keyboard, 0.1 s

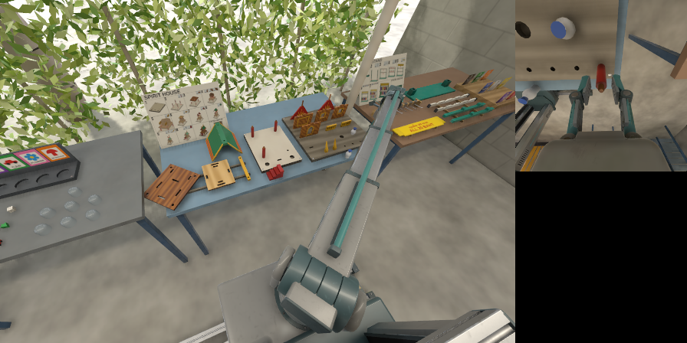R 667 762 895, 0 100 0, 93 0 36, 36. Base. Camera 832, 0 79 61, 100 0 0

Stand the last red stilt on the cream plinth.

> f3
